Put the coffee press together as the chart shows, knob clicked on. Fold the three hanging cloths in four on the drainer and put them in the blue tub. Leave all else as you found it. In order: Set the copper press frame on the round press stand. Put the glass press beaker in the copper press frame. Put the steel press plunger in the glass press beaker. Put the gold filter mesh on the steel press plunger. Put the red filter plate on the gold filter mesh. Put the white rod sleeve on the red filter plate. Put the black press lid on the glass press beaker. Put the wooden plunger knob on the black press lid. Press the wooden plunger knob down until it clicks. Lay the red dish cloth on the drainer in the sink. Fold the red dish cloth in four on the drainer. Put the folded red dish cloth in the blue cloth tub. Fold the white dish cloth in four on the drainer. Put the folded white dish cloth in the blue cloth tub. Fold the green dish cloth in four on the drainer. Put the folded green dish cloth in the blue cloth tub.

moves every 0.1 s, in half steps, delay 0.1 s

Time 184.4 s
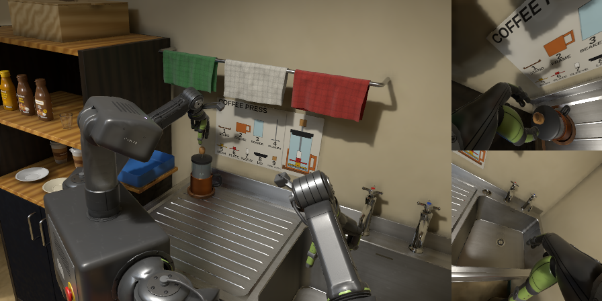C524 R563637428499600500582501558096t515488623i523606624m506606625r490540569l479538562e553626348 L481647616500600500482500402051t515486624i524420626m506421626r490460566l479461560e423625544

R504494501506502502500t500512501i500485501m500488500 L499492487500500494500t500490500i500510500
R513488505512504502500t500512501i500486501m500488500l500501498 L502486473501498487500t500495500i500506500m501506500
R518482509518506503500t500512500i501489500m500488500 L502482462502496484500t500496500i500505500m501506500
R522478511522506504500t500512500i501489500m500488500 L504478457502494477500t501500500i500501500m500502500
R525478514526506506500t500513500i500490500m500488500 L504476450502494473500t500496499i500504499m500502499r500500499l500500499
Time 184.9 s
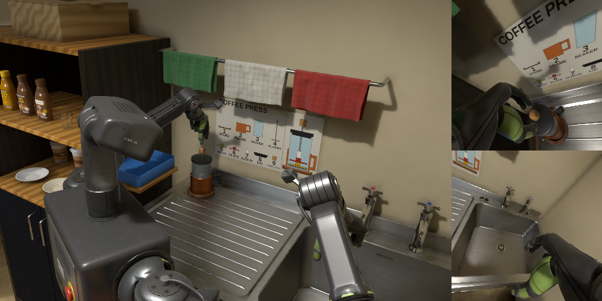C524 R566634431497599510584497555071t515503624i524587626m506590625r490540566l478539560e553627347 L482644610510599502485503401035t515479624i524429626m507429626r490460566l479461560e417626544

R528476517528508506500t500512500i500489500m500488500 L505474444502494473500t500497500i500501500m500502500r499500500l501500500
R530474516529510507500t500511500i500488500m500488500 L505472442503494471500t500496499i500503499m500503499
R532476517531510508500t500510500i500494500m500489500 L508472441503494469500t501491498i500505499m500506498r500499498l500499498e451500494
R529476518532510506500t500508500i500495500m500495500 L508472441501494470500t500500501i500499500m499500500r501500500l500499500e454498491
R529474518530508505500t500503500m500497500 L512472442501494470500m500498501r500500501l500500501e467504491
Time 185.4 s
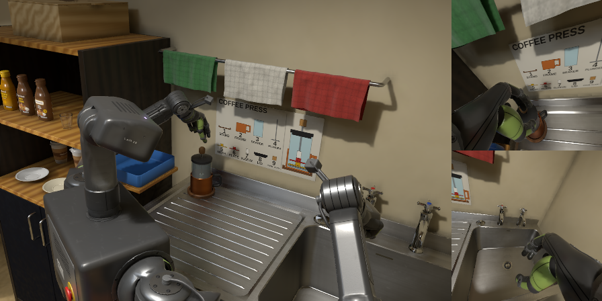C524 R575627438492592539589488545034t515522624i524571626m506571625r490540566l478539560e552630344 L486636593539592507494510401022t516471623i524434625m506434624r490460565l479460558e400629543

R529474518529508507500 L517472446503494471500
R529476518529510507500t500505499i499496499m500495499r500501499l501500499 L521470450503494469500t500502500
R529476520530510505500t500501500i500500499m500499500r500501500l501500500 L527470453503494469500
R529476520530510505500i500501500 L533470453503494471500
R529476518529508507500r500500501 L539468455503494471500
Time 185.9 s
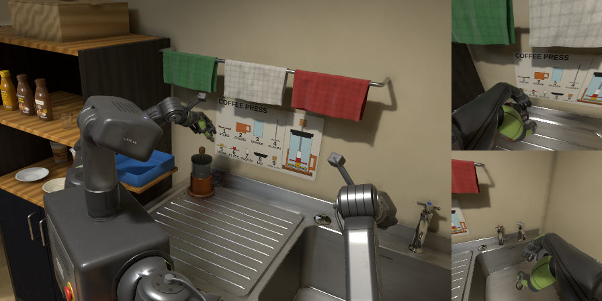C524 R584620444491576564593483533028t515525624i524569625m506568625r490540566l479539560e552633344 L493628580563577513504514401030t515476624i524431625m506431625r490460566l479461560e396630542

R529476518529508507500 L544466459503494471500
R529478520529510507500 L546466460503494469500
R527478519531510508500 L546468460503494469500
R527476519532510506500 L546468460503494469500e538506506
R527476519530510505500 L546466460503494469500
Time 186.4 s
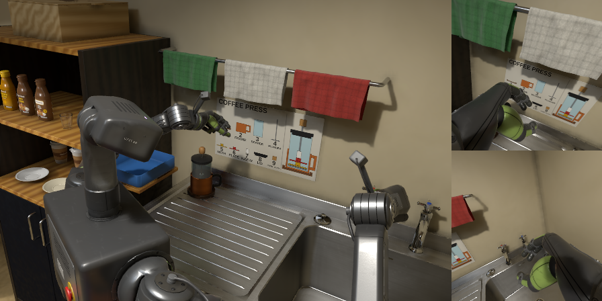C524 R591614450492557582596483521030t515524624i524570625m506569625r490540566l479539560e552636346 L506619571580557519513515402030t515476624i524431625m506431625r490460566l479461560e403632543

R526476521529510507500 L546468460503494469500
R528476522529508507500 L546468458503494469500
R528478522529508507500 L548468461503494469500
R528478522529510507500 L548468461503494471500
R526476521530510505500 L548470459503494471500
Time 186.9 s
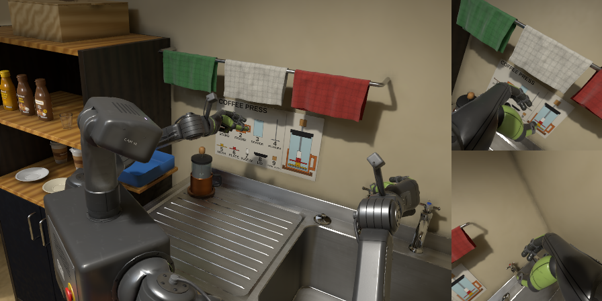C524 R601606458498529596599486507030t515524624i524570625m506569625r490540566l479539560e554643353 L521609559592529526524512404030t515476624i524431625m506431625r490460566l479461560e421636544

R525478523532510506500 L548468459505494470500e573510490
R525478523529510507500 L545468462505492470500e570508486
R524478522528508506500 L542470463503494471500e569510482
R521480519526508506500 L539476466503496475500e560508483
R516486515522508504500 L532480474504494480500e554504482
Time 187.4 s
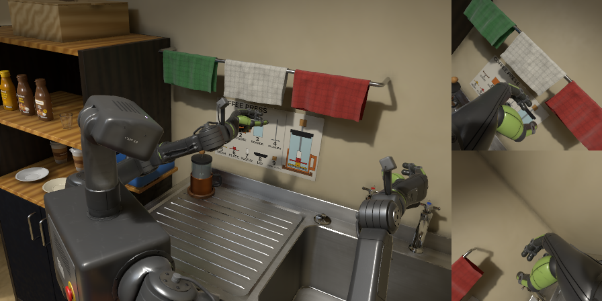C524 R609600464505503600600492495030t515524624i524570625m506569625r490540566l479539560e555649364 L534601550595503532532508406030t515476624i524431625m506431625r490460566l479461560e439639540

R512486513516506504500 L523480479503496482500e545502483
R507486509512504502500 L517484483501498486500
R502492505 L508492490
hold
hold
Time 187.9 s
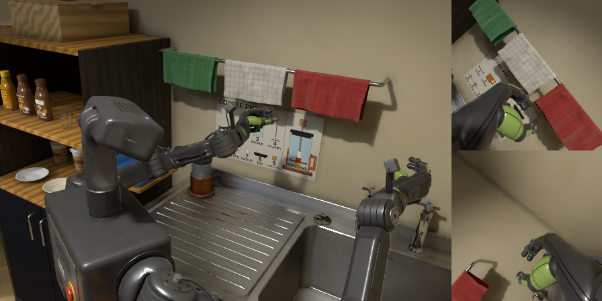C524 R612598466508494599599494492030t515524624i524570625m506569625r490540566l479539560e555651369 L539597546594494534535506406030t515476624i524431625m506431625r490460566l479461560e446639537

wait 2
R498498499502500501500
R496496499 L497498501
R494494500 L495498502
L496498500
hold
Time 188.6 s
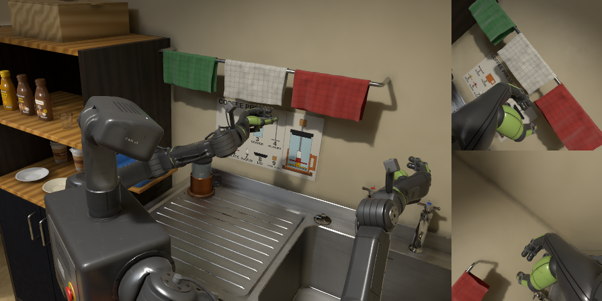C524 R611597466508493599600495492030t515524624i524570625m506569625r490540566l479539560e555651369 L539597547594494534535506406030t515476624i524431625m506431625r490460566l479461560e446639537

hold
hold
L500498496 B500500501
L505498493 B500500504
L509498488500502500500 B501500507
L512498485500504500500 B501500509
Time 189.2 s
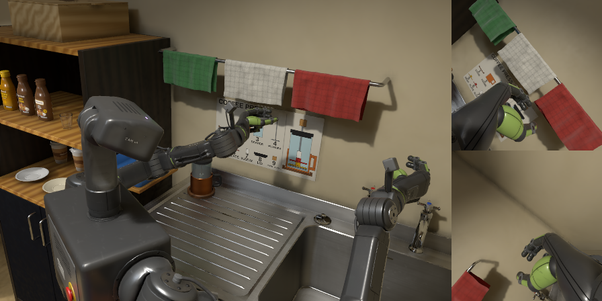C524 R611597468507493599600495492030t515524624i524570625m506569625r490540566l479539560e555651371 L539597546594494535535506407030t515476624i524431625m506431625r490460566l479461560e446639537

L517498483500506500500 B501501512
L521498478501506498500 B501501515
L523496475501508498500e523494490 B502501517
L526498472500508500500e526492489 B502500518
L531498469500508500500e528496487 B502500520
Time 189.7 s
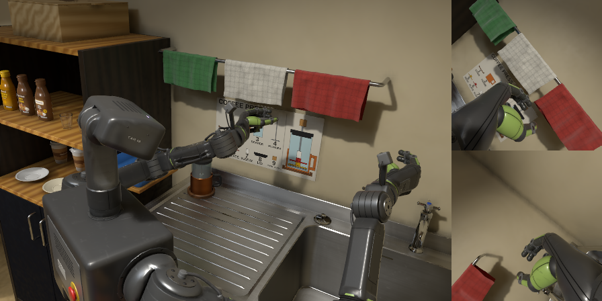C524 R608597478502493600600495498030t515524624i524570625m506569625r490540566l479539560e558651378 L539597547594493534535506406030t515476624i524431625m506431625r490460566l479461560e445639536

L533498466500508500500e528496487 B502501521
L533496464500508500500 B502501522
L533498466500510500500 B502501522
L533498466500510500500 B502501522
L532498467500508500500 B502501522
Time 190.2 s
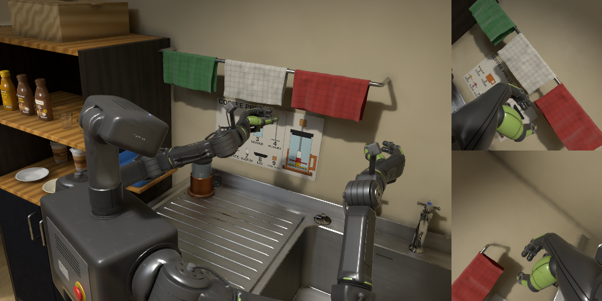C524 R603597492494493600600495506030t515524624i524570625m506569625r490540566l479539560e561651389 L539597546594494534535506406030t515476624i524431625m506431625r490460566l479461560e444638533

L532498467500508500500e529494486 B501501522
L530498467500508500500e524496488 B501501521
L527496470501508498500e521498489 B502501519
L525498473500508500500e521500489 B502500517
L521498478500506500500e519500490 B501500515
